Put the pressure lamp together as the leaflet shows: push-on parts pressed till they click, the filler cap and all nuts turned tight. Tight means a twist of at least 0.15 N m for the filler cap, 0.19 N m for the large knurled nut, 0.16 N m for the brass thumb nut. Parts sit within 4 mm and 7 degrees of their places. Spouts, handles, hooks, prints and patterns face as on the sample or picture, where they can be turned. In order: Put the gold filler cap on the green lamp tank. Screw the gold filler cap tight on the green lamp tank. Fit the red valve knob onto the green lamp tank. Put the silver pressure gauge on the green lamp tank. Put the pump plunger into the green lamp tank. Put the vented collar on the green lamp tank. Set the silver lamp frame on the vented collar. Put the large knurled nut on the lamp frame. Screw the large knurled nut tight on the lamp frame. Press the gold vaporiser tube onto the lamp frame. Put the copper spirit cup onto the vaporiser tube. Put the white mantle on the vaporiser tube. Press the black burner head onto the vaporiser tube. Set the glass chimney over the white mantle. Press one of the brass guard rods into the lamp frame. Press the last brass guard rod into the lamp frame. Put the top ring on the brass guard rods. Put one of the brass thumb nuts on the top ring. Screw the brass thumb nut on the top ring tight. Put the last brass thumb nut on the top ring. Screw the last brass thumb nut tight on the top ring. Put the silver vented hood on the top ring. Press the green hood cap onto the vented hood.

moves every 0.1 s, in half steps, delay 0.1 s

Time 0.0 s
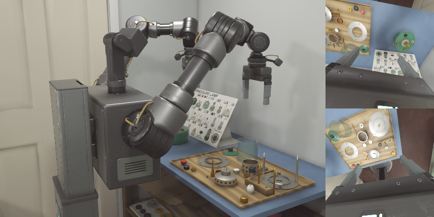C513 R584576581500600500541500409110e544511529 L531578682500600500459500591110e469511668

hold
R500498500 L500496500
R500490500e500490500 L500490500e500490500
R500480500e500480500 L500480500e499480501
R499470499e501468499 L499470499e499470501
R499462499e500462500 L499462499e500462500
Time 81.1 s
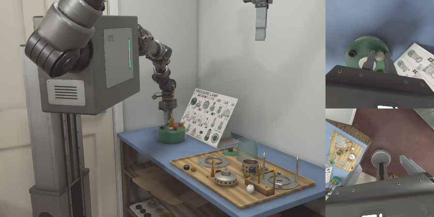C513 R559514476500600501472501404110e495448464 L503642745500600501563499578026e493540688

hold
L500520500
L499508498e512474504
L499502498e512468504
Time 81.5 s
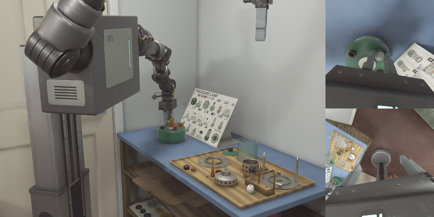C513 R559514477500600501472501404110e495448464 L503642745500600501563499578026e493540688

L499500498e505478504
L499498498e500490504
hold
hold
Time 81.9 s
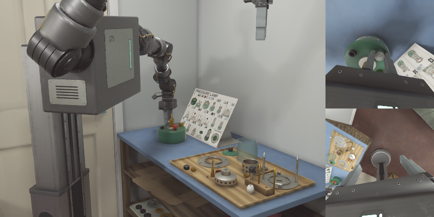C513 R559514478500600500472500404110e495449464 L503641745500600500563500578026e494535689

hold
L498490501
L500484500
L500492500
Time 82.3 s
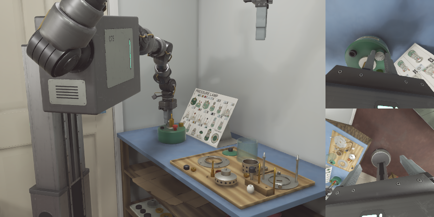C513 R559514478500600500472500404110e495448464 L503640745500600500563500578026e494532690

L499510498
L499526498
L500530500
L500532500500506500500
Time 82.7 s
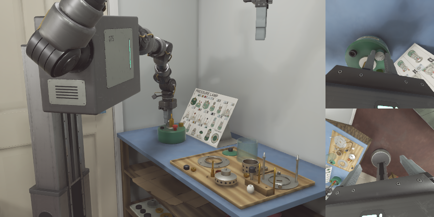C513 R559514478500600500472500404110e495448464 L503642745500600501563500578026e494535689

L500536500500510500500
L500538500500504500500
L500538500500496500500
hold
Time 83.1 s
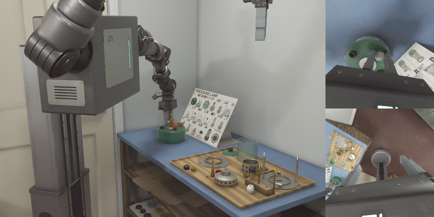C513 R558514476500600501472501404110e495448464 L503642745500600500565500576026e492541688

hold
hold
L500522500
L500508500500498500500
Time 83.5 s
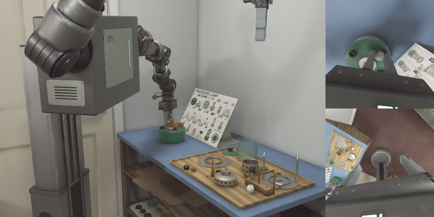C513 R559514476500600501472501404110e495448464 L503642745500600500563500577026e492540688

L500502500
L500498500
hold
hold
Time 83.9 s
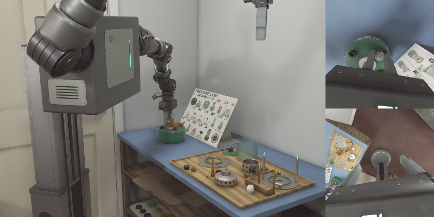C513 R559514478500600500472500404110e495449464 L503642745500600500563500578026e494536689

hold
L499498498500500500511
hold
hold
hold
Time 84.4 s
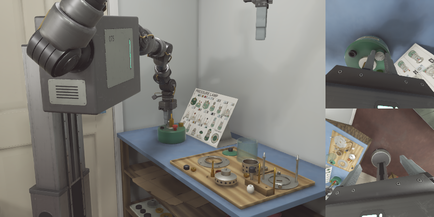C513 R559514478500600500472500404110e495448464 L503642745500600500563500578032e494535689

L500488500
L501472502
L499444503
Re500500500 L499416498e482394513
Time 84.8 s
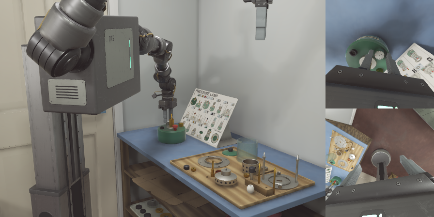C513 R559514478500600500472500404110e495448464 L503639745500600500563500578037e494532690

L501404486
L511406472
L529432445500500500500
L543470417
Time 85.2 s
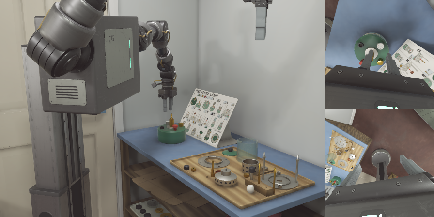C513 R559514478500600500472500404110e495448464 L503622743500600500563500578037e490510691

L553496395
L559510385
L558514380
L559514377
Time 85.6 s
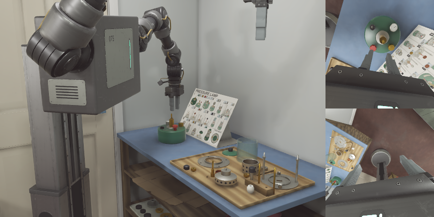C513 R559514478500600500472500404110e495448464 L514619723500600501563500578037e491498689

L559514377
L559514377
L559514377
L560516376497498499500
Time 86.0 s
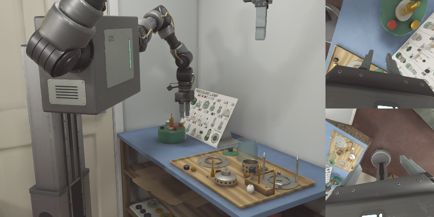C513 R559514478500600500472500404110e495448464 L526622698500600501563500578037e493499689

L562516378
L561514376
L559514377
L559514377
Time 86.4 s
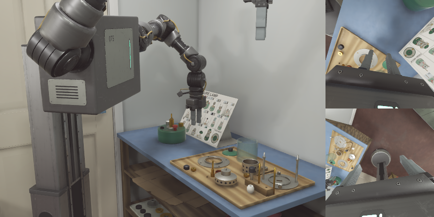C513 R559514478500600500472500404110e495448464 L538625673500600500562500579037e498511689

L559514377
L559514377
L559514377e580600439
L559514377e595566428
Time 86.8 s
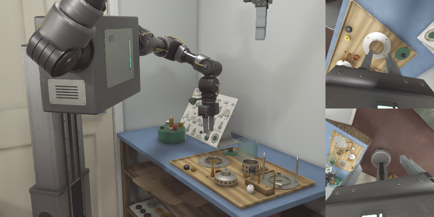C513 R559514478500600500472500404110e495448464 L550627648500600499562500579037e507536684

L560512379e602538421
L561514376e604522413
L561514376500498500500e602508405
L559512377e597494401
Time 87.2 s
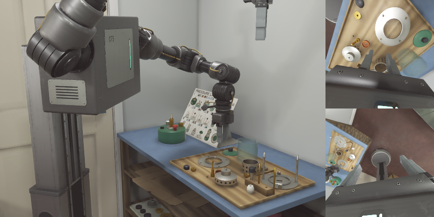C513 R559514478500600500472500404110e495449464 L563630623500600500562500579037e527546668

L558512376e594482393
L559512377e587476386
L555512387e576470386
L550510402e559476396
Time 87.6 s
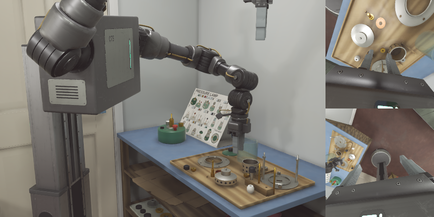C513 R559514478500600500472500404110e495448464 L575633597500600499561501579037e547544646

L536514429e537494419
L521522457
L507522481
hold
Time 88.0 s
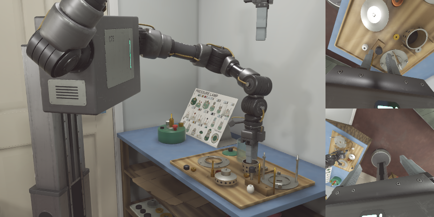C513 R559514478500600500472500404110e495448464 L583636581500600500561500579037e555542629

hold
L500500500
hold
L499502498
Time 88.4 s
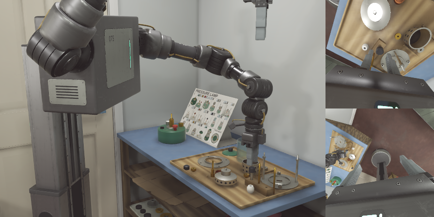C513 R559514478500600500472500404110e495449464 L583638581500600499561501579037e555543628

L498514501
L498530501
L498536501
L500534500502500499500
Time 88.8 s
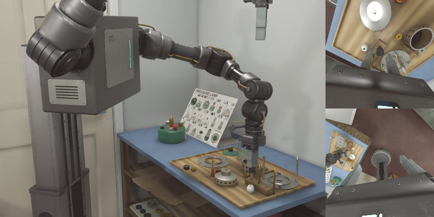C513 R559514478500600500472500404110e495449464 L583641581500600499561501579037e555545627

L500522500
L500512500
hold
hold
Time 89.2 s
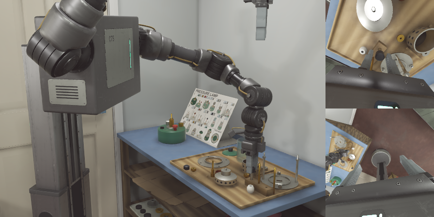C513 R559514478500600500472500404110e495449464 L583646581500600500561500579037e555547626

L500500500500500500463
hold
hold
hold
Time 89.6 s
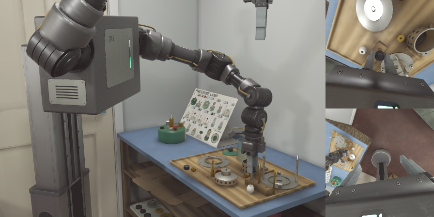C513 R559514478500600500472500404110e495449464 L583646581500600500561500579024e555548626

hold
hold
L500482500
L500464500
L500446500
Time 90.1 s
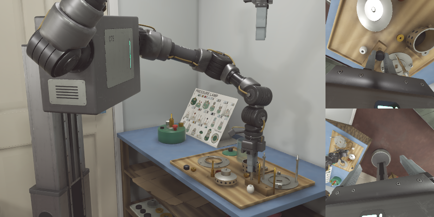C513 R559514478500600500472500404110e495449464 L583644581500600500561500579023e555547626

L497442502
L492446514500498500500
L481460530
L466476556
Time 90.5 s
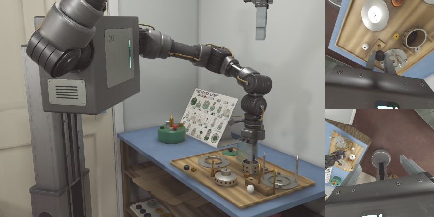C513 R559514478500600500472500404110e495449464 L582633583501600500561500580023e555541630

L450486580500496500500e467482584
L438492599
L433490609499496503500
L430490613499496503500
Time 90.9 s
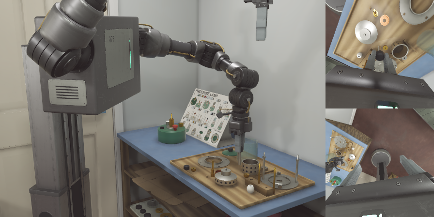C513 R559514478500600500472500404110e495449464 L570630603500600500559500581023e545537652

L434488611500496500500
L433488609500496500500
L429490611501496502500
L430490613500496500500
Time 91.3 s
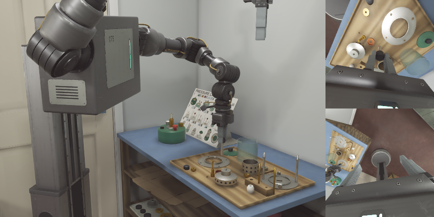C513 R559514478500600500472500404110e495449464 L558628622500600500557500582023e533534667

L431490613500496500500
L432488612500496500500
L434488611501496502500
L432488612501496502500
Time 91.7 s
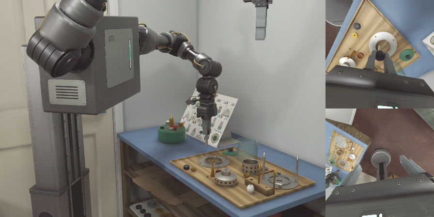C513 R559514478500600500472500404110e495449464 L544626646500600500554500584023e512527683

L431490610500496500500
L430490613500496500500
L431488610500496500500e400460524
L430488613500494500500e404464516
